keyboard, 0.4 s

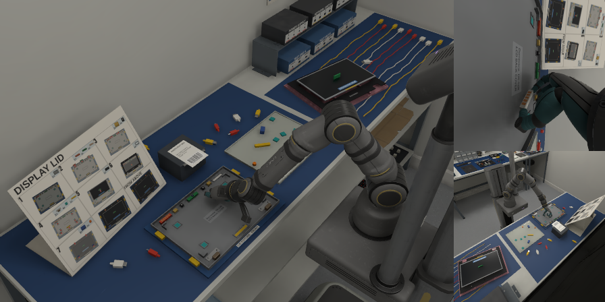R -13 1149 1023, 12 80 58, -98 0 20, 25, tips 13 14 90, 13 66 91, 5 37 54. Base. Camera 1169, 0 68 73, 100 0 0

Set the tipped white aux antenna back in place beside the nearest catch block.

> s2 k20 j4 x15 middle 0 1 0
